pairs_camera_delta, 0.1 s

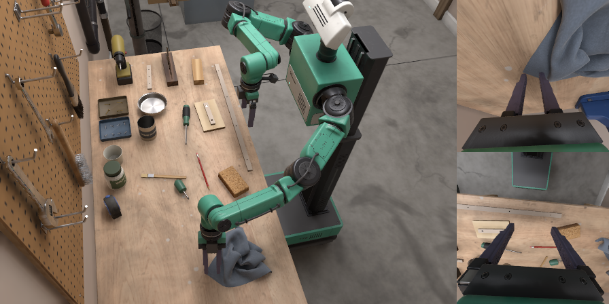R 67 -134 1437, -3 59 80, 23 79 -57, 80. L -50 367 1258, -1 89 45, 100 -2 5, 26. Camera 2134, 3 -60 -80

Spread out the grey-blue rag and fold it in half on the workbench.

R: position x=+0 y=+0 z=+0 rotation rx=-0.1 ry=+0.0 rz=+0.0 | L: position x=+0 y=+9 z=+7 rotation rx=-1.1 ry=-0.3 rz=+0.2
